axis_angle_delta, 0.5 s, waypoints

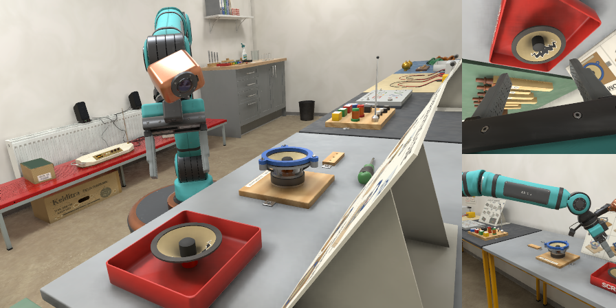R 843 -410 151, 48 -25 -84, 47 89 0, 80. Camera 1368 -647 346, -80 53 -30, 57 82 -8

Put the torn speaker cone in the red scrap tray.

done
